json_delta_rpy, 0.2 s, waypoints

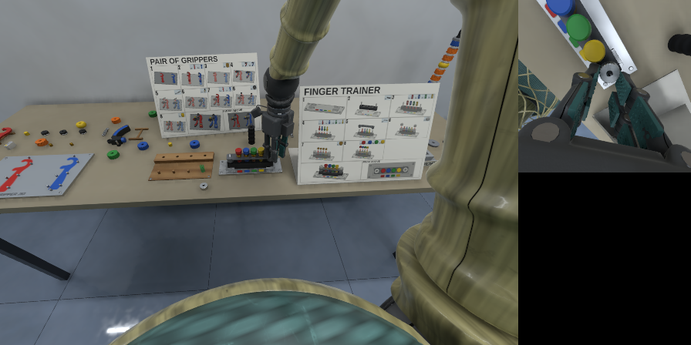R 600 -223 80, 1 1 -100, 44 -90 0, 24. Base. Head -17 46. Camera 127 -23 512, 67 -21 -72, -29 -96 0

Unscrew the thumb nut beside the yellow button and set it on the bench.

{"arm": {"position": {"x": 4.1, "y": -6.2, "z": -0.2}, "rotation": {"roll": -0.4, "pitch": 0.2, "yaw": 20.0}, "grip": 0.19}}
